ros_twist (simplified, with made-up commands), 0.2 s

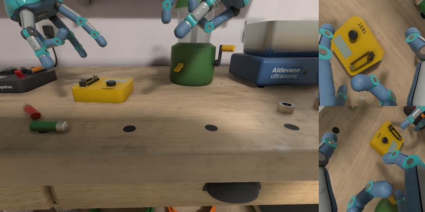R 460 -36 1012, 8 71 -70, 99 -11 0, 121, tips 0 -68 123, 30 0 123, 0 66 123, 17 0 79. L 490 175 969, 3 -38 -92, -100 -4 -1, 124, tips 0 66 123, 72 0 123, 0 -71 123, 17 0 79. Head 0 23. Camera 170 0 1002, 92 0 -39, 0 -100 0

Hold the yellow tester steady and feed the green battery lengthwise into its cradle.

right_twist: {linear: {x: 0.000, y: 0.000, z: 0.000}, angular: {x: 0.00, y: 0.00, z: 0.00}}
right_gripper: {position: 0.120}
right_thumb: {thumb_x: 0.000, thumb_y: 0.000, thumb_z: 0.000}
right_index: {index_x: 0.000, index_y: 0.000, index_z: 0.000}
right_middle: {middle_x: 0.000, middle_y: 0.000, middle_z: 0.000}
right_ring: {ring_x: 0.000, ring_y: 0.000, ring_z: 0.000}
left_twist: {linear: {x: -0.056, y: 0.008, z: 0.039}, angular: {x: 1.00, y: 0.08, z: -0.06}}
left_gripper: {position: 0.125}
left_thumb: {thumb_x: 0.000, thumb_y: 0.000, thumb_z: 0.000}
left_index: {index_x: 0.000, index_y: 0.000, index_z: 0.000}
left_middle: {middle_x: 0.000, middle_y: 0.000, middle_z: 0.000}
left_ring: {ring_x: 0.000, ring_y: 0.000, ring_z: 0.000}
head: {pan: 0.00, tilt: 0.00}
